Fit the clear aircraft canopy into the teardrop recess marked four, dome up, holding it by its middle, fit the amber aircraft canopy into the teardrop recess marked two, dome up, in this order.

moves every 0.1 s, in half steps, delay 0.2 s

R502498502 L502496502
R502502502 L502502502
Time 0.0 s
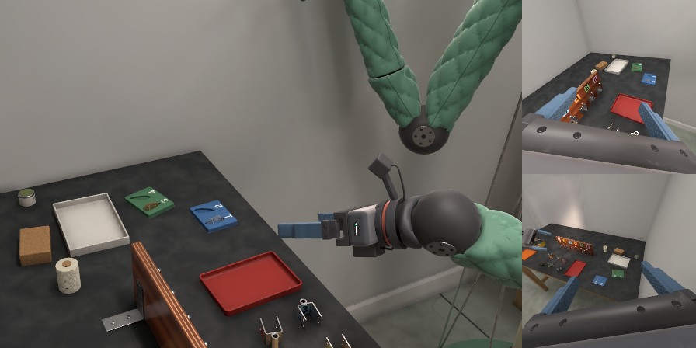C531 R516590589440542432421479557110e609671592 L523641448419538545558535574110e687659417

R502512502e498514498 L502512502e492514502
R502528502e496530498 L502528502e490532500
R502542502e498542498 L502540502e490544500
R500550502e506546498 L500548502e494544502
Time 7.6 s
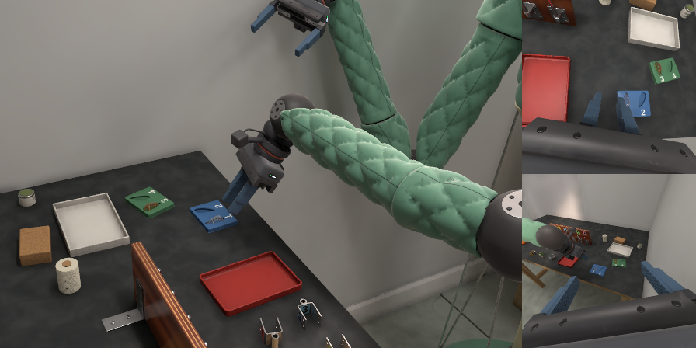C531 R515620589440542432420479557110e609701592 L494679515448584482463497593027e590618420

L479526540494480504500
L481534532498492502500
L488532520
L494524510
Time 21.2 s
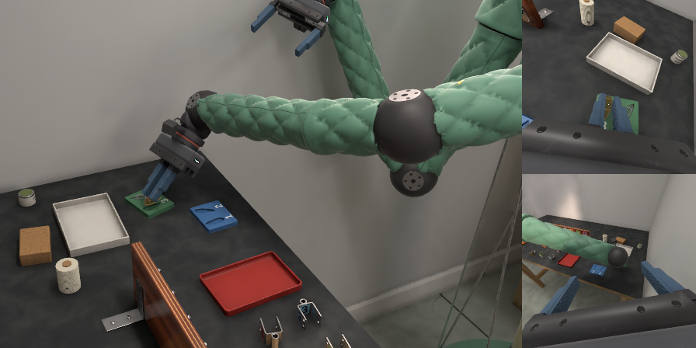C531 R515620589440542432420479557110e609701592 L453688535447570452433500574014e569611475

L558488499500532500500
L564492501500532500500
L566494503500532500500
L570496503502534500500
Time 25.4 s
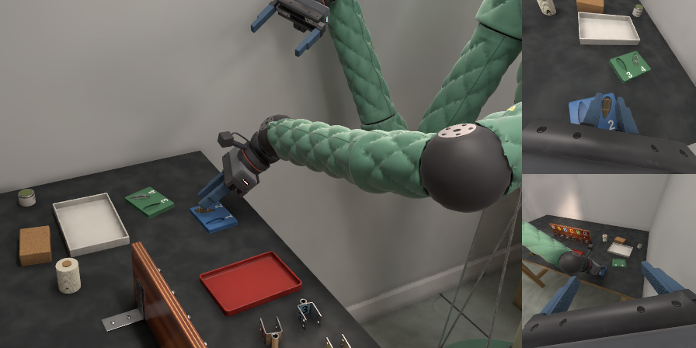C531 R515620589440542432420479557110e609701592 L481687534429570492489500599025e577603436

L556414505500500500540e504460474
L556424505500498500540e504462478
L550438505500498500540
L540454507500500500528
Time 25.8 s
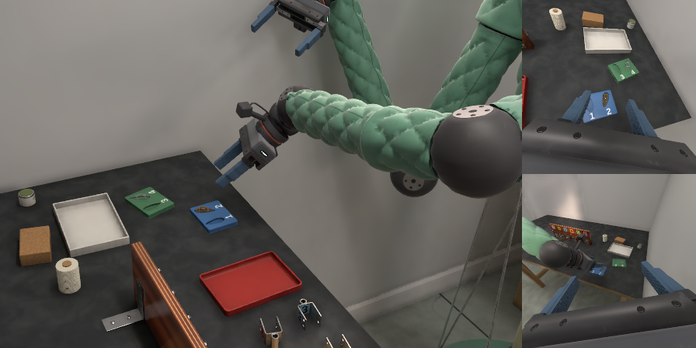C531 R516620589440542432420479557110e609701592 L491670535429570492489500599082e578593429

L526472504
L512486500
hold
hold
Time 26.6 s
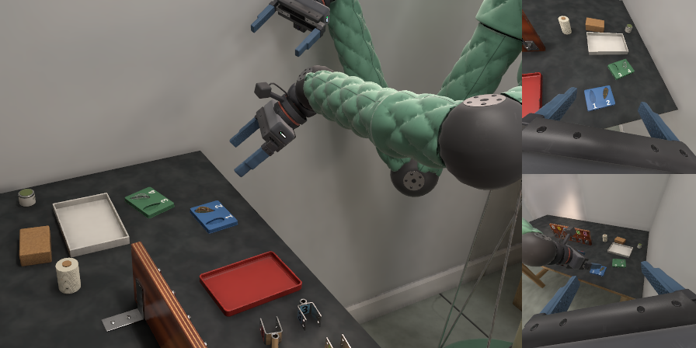C531 R515620589440542432420479557110e609701592 L497664536429570492489500599110e579590427

hold
hold
hold
hold
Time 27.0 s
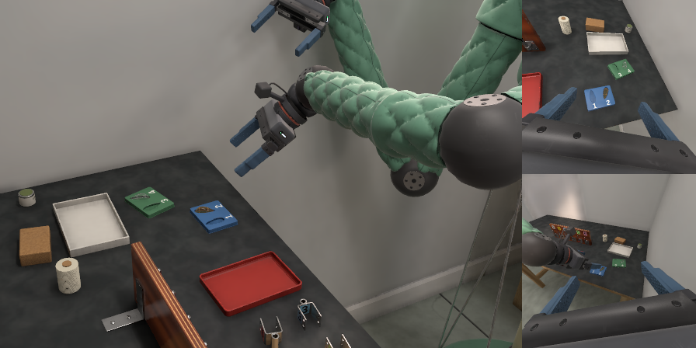C531 R515620589440542432420479557110e609701592 L497664536429570492489500599110e579590427

done
